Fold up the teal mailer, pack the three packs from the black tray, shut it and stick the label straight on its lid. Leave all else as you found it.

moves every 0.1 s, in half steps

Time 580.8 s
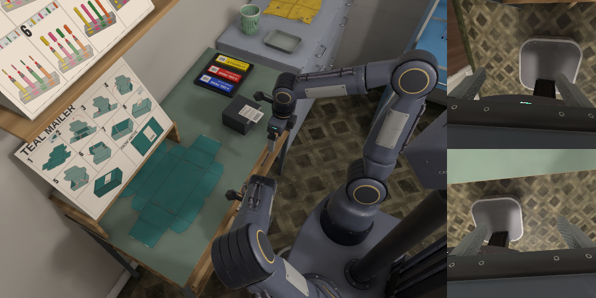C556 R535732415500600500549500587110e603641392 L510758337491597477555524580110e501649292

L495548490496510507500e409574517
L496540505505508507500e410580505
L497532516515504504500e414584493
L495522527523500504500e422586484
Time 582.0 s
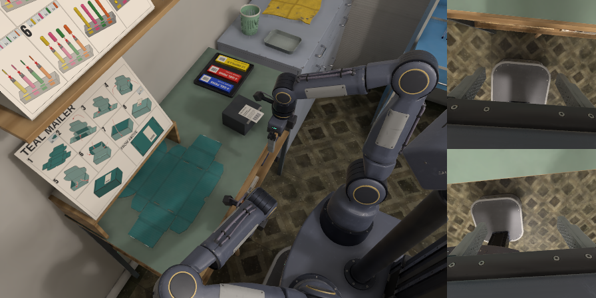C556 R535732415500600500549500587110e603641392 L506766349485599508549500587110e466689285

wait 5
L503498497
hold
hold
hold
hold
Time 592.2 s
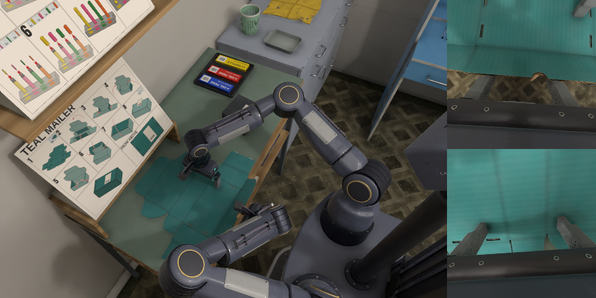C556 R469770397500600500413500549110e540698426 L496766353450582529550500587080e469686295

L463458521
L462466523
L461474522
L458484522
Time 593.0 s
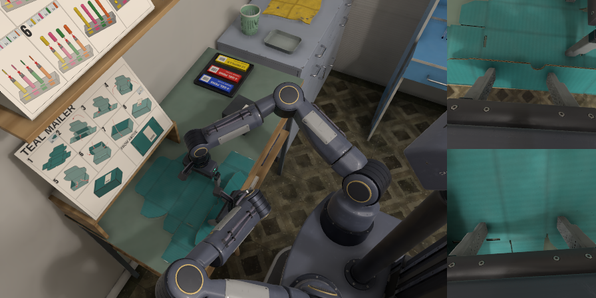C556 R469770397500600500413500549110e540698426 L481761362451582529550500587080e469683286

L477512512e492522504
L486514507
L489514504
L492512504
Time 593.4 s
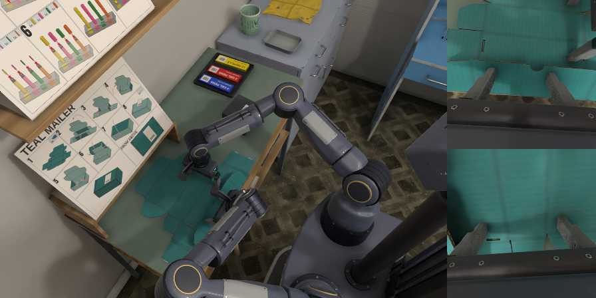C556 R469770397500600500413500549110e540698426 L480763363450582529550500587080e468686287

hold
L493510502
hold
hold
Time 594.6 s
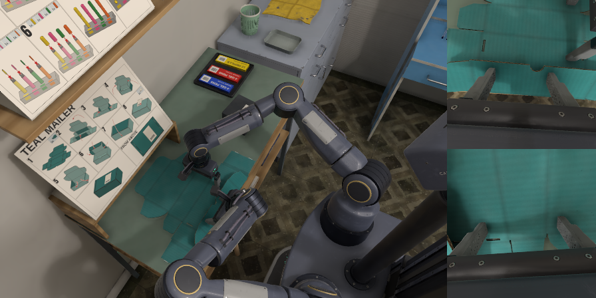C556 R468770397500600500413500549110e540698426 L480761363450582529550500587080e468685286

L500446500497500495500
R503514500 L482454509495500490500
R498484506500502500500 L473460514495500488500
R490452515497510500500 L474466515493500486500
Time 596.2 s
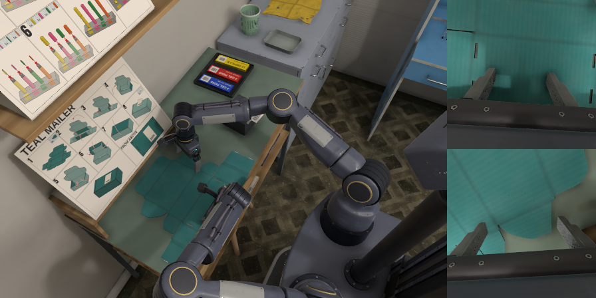C556 R454765414494599489437505578110e535702423 L475769366461589523550500587080e466690286

hold
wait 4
R501496498
hold
hold
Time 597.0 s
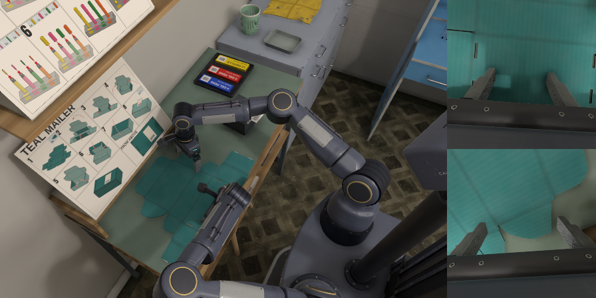C556 R454764414494599489437505578110e535702423 L475769366461589523550500587080e466690286

hold
R502512501
R504524501500502500500
R506528502
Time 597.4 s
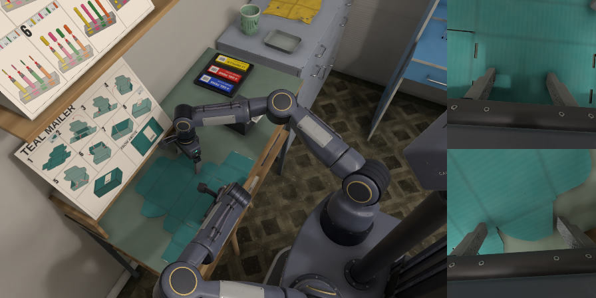C556 R454768414494599489438505578110e535703424 L475769366461589523550500587080e466690286

R504520501
R507510495
R508502491
R508502488500500500500e503506505 L501522498
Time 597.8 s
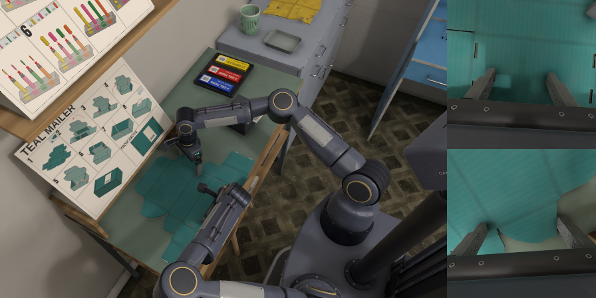C556 R455769413494599490438504578110e536703425 L475769366461589523550500587080e466690286

R508502488
hold
R508500488497500497500
R506496487
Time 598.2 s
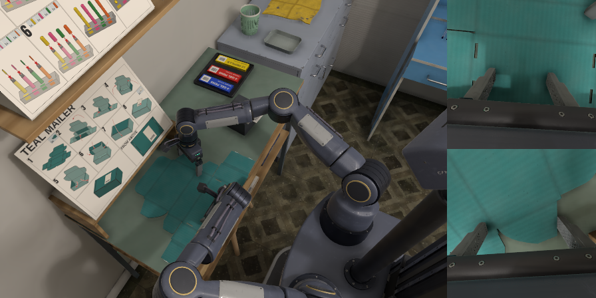C556 R455770413493599491438503579110e537704426 L475769366461589523550500587080e466690286

R508488488
R508476488494498495500
R510466488490496494500
R514456486485492493500
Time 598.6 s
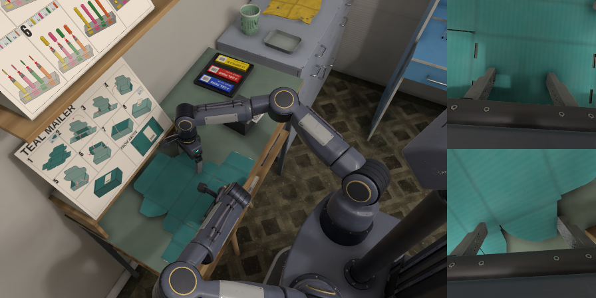C556 R456764413494599488437506578110e537702425 L475769366461589523550500586080e466690286

R520448486482490490500
R525444482479490490500
R532446477481490492500
R540452474484490491500
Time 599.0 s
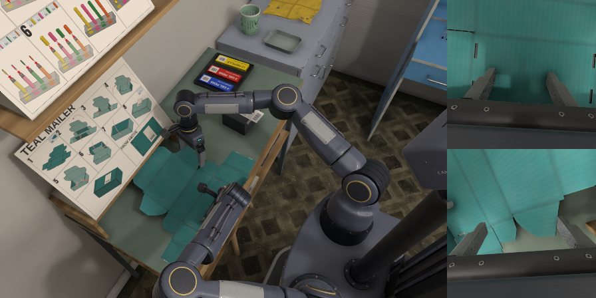C556 R460753412499597478433516572110e538699425 L475769366461589523550500586080e466690286

R545460472486490491500
R540472474488492492500e515496513
R532478477492494494500e511498509
R514482486498498496500
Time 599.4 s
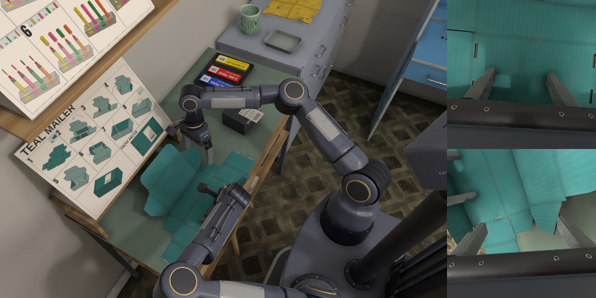C556 R467747408503596474431521569110e543696428 L475769366461589523550500586080e466690286

R493488496504504498494
R457514516510508503500
R432544534516512509490
R437578531519514511500
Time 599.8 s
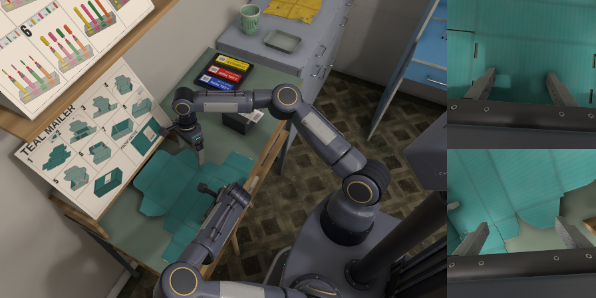C556 R457752412498598482435512575100e537697423 L475769366461589523550500586080e466690286

R459590520519512508500e482536493
R481564510513508506500e493528502
R493528502
R500502500
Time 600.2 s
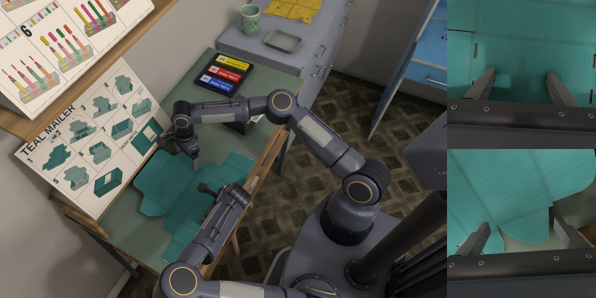C556 R453763414494599489438505579100e535702423 L475769366461589523550500586080e466690286

hold
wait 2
R510512495498500496500
R516518490495502493497
R522500487494500492500
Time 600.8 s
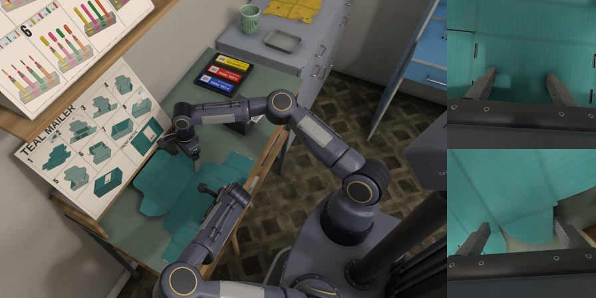C556 R455765413496599488439507579100e535703423 L475769366461589523550500586080e466690286

R522468490492496491500
R527458489486488491490
R532460490481480494474
R536474488477474496500
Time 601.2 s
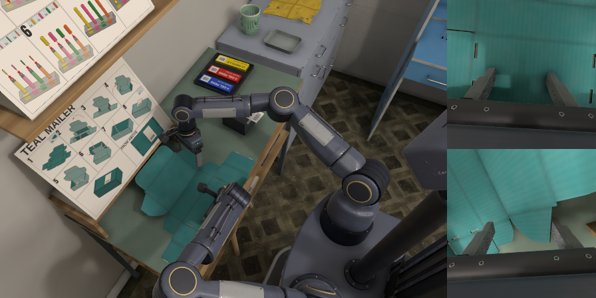C556 R459757413501598481433515573079e537700424 L475769366461589523550500586080e466690286

R534482487477472499479
R533486489477472502500
R533494486477472502474
R521500491483480504500
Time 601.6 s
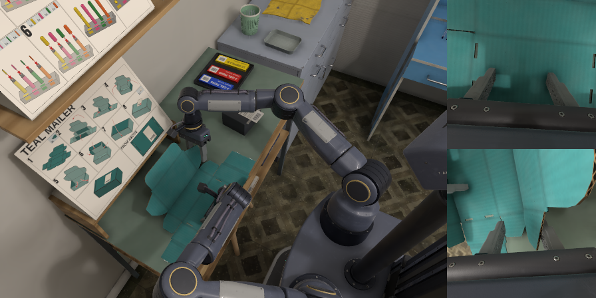C556 R465754411505594466421524556044e541702428 L475769366461589523550500586080e466690286

R505506497490488505468
R489510507496492505500
R480510512
R485506508
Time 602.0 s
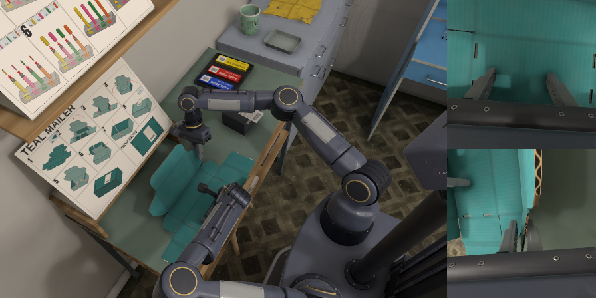C556 R464756412504592462416524549013e539704427 L475769366461589523550500586080e466690286

R495502503500500500500
R500500500
R501500498500500500487
hold
hold
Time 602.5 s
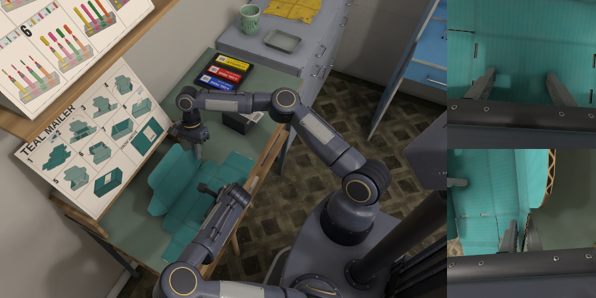C556 R463756412504592462416524549013e538705427 L475769366461589523550500586080e466690286

hold
hold
hold
hold
hold
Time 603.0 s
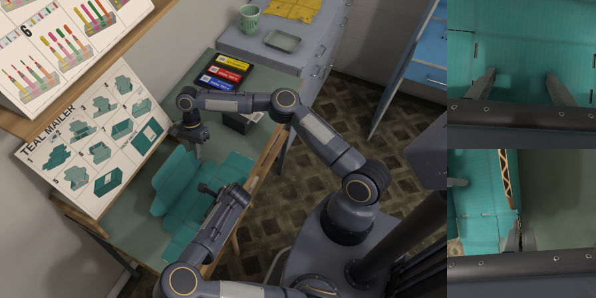C556 R463756412505592462417525549002e538705427 L475769366461589523550500586080e466690286

R500488500500500500500
R501476498498500499500e498500496
R507462495
R513456490
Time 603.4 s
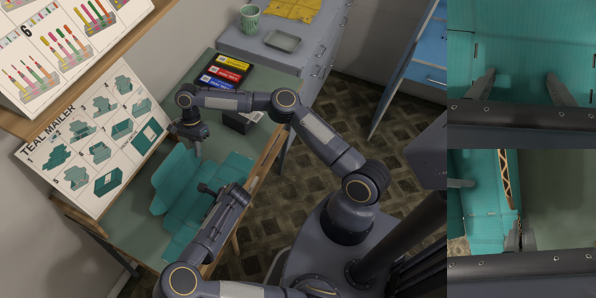C556 R464752411506592461417526549002e538704426 L475769366461589523550500587080e466690286

R523452485
R534452482
R541458477
R548462475
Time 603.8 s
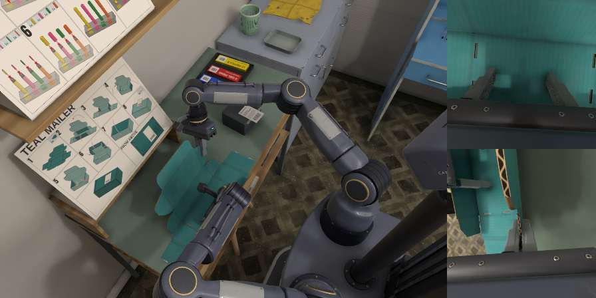C556 R471744407505592462417525550002e545698430 L475769366461589523550500587080e466690286

R553472471
R554484470e545492525
R553500469e536502523
R550510469e531504519
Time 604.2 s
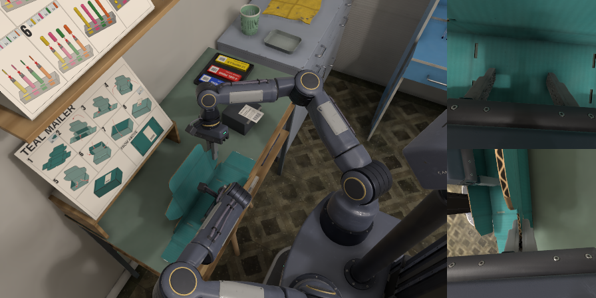C556 R481743402503593463417523550002e555695436 L475769366461589523551500586080e466690286

R545516472e524504515
R536522476e517508511
R528524479e509512508
R521524484e503514505
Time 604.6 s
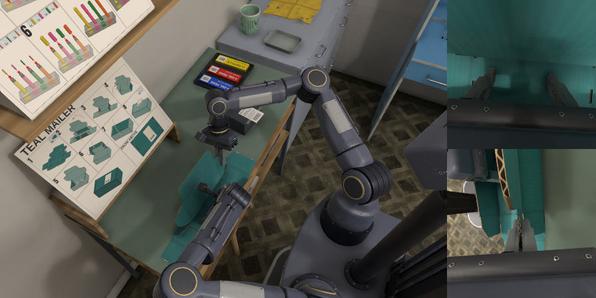C556 R487747399503593462417523550002e561695438 L476769366461589523551500586080e466690286

R512516489e497512503
Re494510500
hold
hold
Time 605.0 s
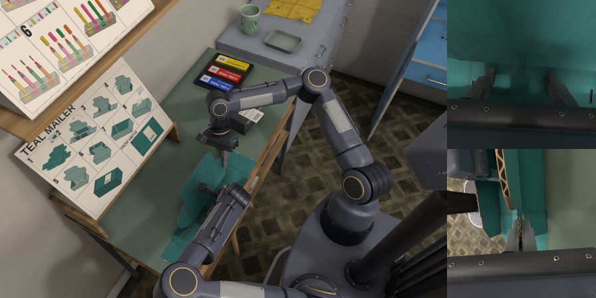C556 R487748398503593462417523550002e561695439 L476769366461589523551500586080e466690286

hold
hold
hold
hold
hold
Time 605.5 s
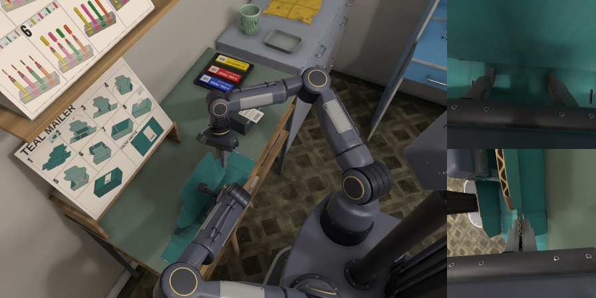C556 R487748398503593462417523550002e561696439 L476769366461589523551500586080e466690286

R502510494497498495510
R493496499
R481482507495498496532
R466474516
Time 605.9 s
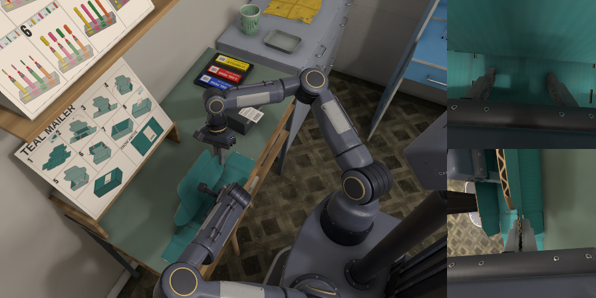C556 R485745399505592461417525549008e559695438 L476769366461589523551500586080e466690286

R461476522497498497540
R462484541500500500540
R476494553502500504540
R506508555497492513536
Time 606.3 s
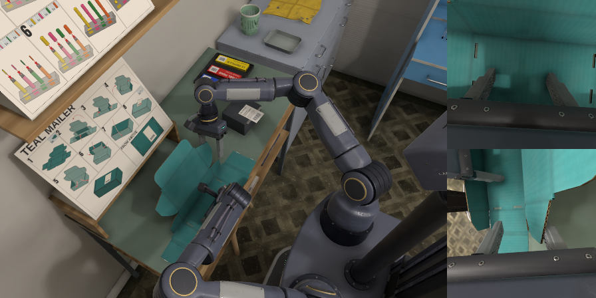C556 R478742408503592461416524548065e554695435 L476769366462589523551500586080e466690286

R532524548493484520539
R551540545494480526500e581534547
R552552541497478529523
R551568538501476527500
